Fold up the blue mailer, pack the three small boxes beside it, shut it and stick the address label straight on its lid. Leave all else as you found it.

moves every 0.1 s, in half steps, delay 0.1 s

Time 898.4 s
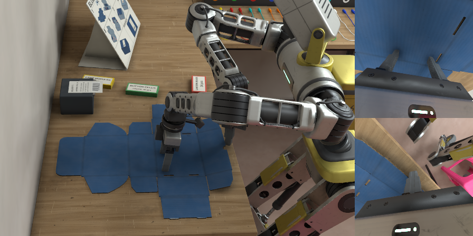C535 R560767608501600500591499458000e533690671 L509771585486599499509500400075e545683529

R461454497498508501500
R453460495494514501500
R450470494486520499500
R451480496478524499500e516500560
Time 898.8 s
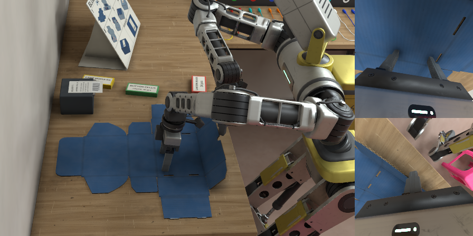C535 R553758607502600497587497452000e535685676 L509771585485599499509500400075e545683529

R452488497473526497500e520506560
R451496498475526496500e518520556
R452502497475526493500e517528550
R454504496474526492500
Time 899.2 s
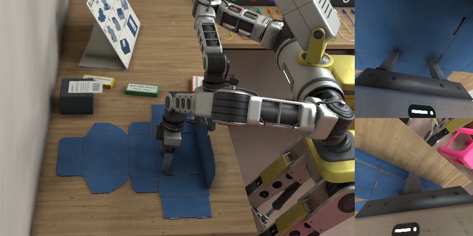C535 R544755606503597478577484438000e539687688 L509771585486599499509500400075e545683529

R459506496473526490500
R461508497475526489500
R463510496476524486500
R463514496478526485500
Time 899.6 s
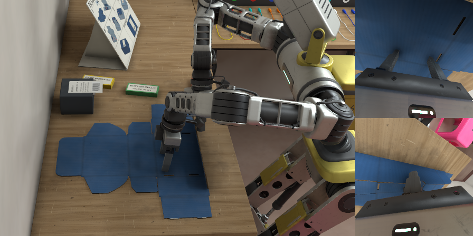C535 R536755605504591459562465430000e543694698 L509771585486599499509500400075e545683529

R460522495487528485500
R459528493496530484500
R465532495500528484500
R472532495502524487500
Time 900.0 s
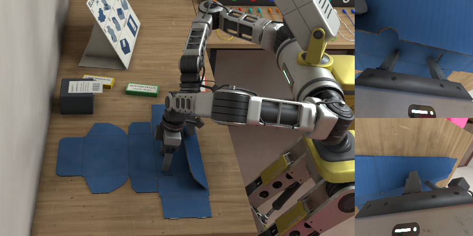C535 R529759604505586450542453423000e544700701 L509771585486599499509500400075e545683529

R476536498503514494500
R478540499
R480536502
hold
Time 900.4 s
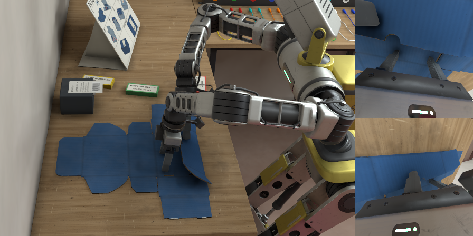C535 R526762603505586449534451420000e543702699 L509771585485599499509500400075e545683529

hold
hold
hold
hold
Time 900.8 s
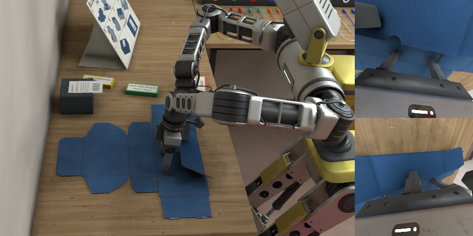C535 R526763603505586449534451420000e543703699 L509771585485599499509500400075e545683529

hold
hold
R492518502
hold
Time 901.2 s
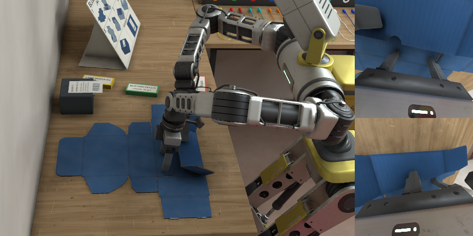C535 R525764603505586449534451420000e543703699 L509771585485599499509500400075e545683529

hold
hold
hold
hold
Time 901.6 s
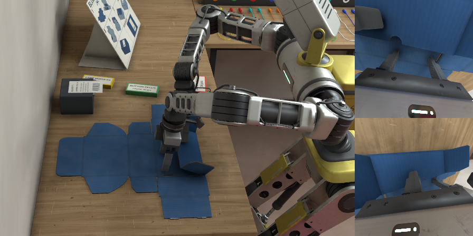C535 R525765603504586450534451420000e543703698 L509771585485599499509500400075e545683529

hold
hold
hold
hold
